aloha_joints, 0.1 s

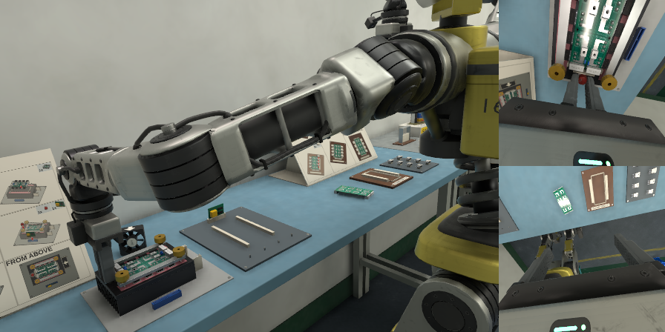R joints -6 120 33 123 -51 94 -136, 298 -285 362, 0 0 -100, 0 -100 0, 110. L joints 38 72 -43 76 77 -83 88, 410 529 64, 0 0 -100, -100 2 0, 14. Torso joints 431. Base. Camera -232 709 428, 73 -62 -28, -66 -75 -7
[0.666, 1.263, -0.759, 1.332, 1.349, -1.449, 1.530, 0.13, -0.099, 2.092, 0.580, 2.140, -0.890, 1.633, -2.368, 1.00, 0.431, 0.000, 0.000, 0.000]

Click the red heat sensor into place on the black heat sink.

[0.669, 1.266, -0.756, 1.336, 1.350, -1.455, 1.532, 0.06, -0.096, 2.089, 0.578, 2.142, -0.892, 1.634, -2.368, 1.00, 0.431, 0.000, 0.000, 0.000]
